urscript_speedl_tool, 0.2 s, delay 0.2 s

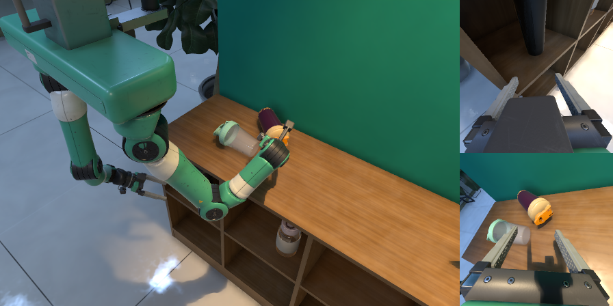R 142 736 856, 10 56 82, 80 44 -40, 80. L -287 1107 978, 84 53 11, 12 0 -99, 80. Base. Camera 1552, 0 67 74, 100 0 0

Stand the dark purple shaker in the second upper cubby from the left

speedl(in_tool([0.159, -0.017, 0.187, 0.05, -0.63, -1.02]), a=5) # right
rq_move(0) # right
speedl(in_tool([0.000, 0.000, 0.000, 0.00, 0.00, 0.00]), a=5) # left
rq_move(0) # left
set_base([0.000, 0.000, 0.00])
